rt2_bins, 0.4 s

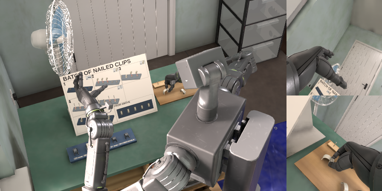R 451 -484 33, 9 18 -98, 89 -46 0, 1, tips 14 30 104, 14 50 105, 6 38 53, -9 36 47, -18 35 43. L 482 35 526, 28 -96 -5, -89 -24 -38, 81, tips 13 10 103, 18 -89 104, 3 -89 105, -11 -90 102, -24 -88 86. Base. Camera -256 835 1550, 38 -58 -72, -86 -51 -4

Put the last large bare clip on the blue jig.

0 126 128 128 129 128 71 255 128 128 128 128 128 128 128 128 128 128 128 128 128 128 128 128 128 128 128 128 128 0 128 128 128 128 128 128 128 128 128 128 128 128 128 128 128 128 128 128
